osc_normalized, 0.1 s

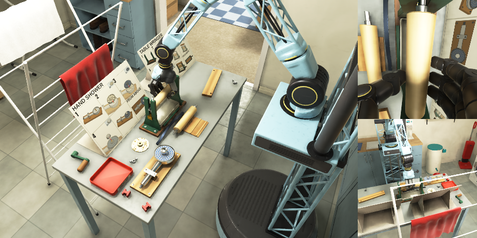R 693 60 159, 8 0 -100, 100 -1 8, 36, tips 0 -30 175, 30 29 178, 0 29 178, -30 29 178. Camera 64 1009 1160, 34 -60 -73, -87 -49 0

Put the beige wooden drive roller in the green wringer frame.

[-0.002, -0.002, -0.061, -0.005, -0.003, 0.000, 0.72, 0.000, 0.000, 0.000, 0.000, 0.000, 0.000, 0.000, 0.000, 0.000, 0.000, 0.000, 0.000]
